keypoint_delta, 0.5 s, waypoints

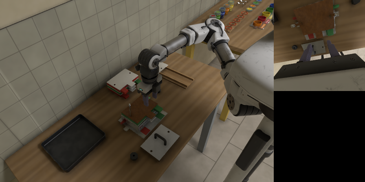R 13 680 629, 0 100 0, 67 0 75, 50. Base. Camera 856, -5 70 71, 100 7 0

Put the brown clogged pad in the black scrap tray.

R499605498500501501501501500 B500500500
